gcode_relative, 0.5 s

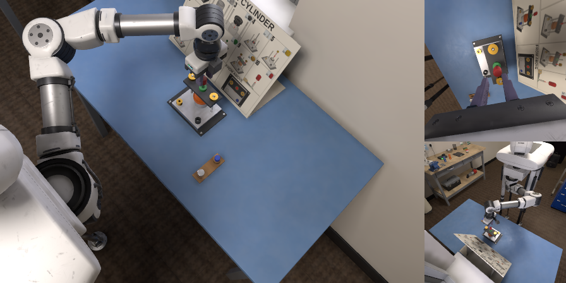R 716 75 188, 1 0 -100, 100 -1 1, 29. Base. Camera 304 -289 1021, 32 23 -92, 72 -69 8

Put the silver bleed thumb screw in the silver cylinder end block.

G91 G1 X-69.4 Y-72.5 Z-38.5 A-0.1 B0.1 C0.0 S37.8
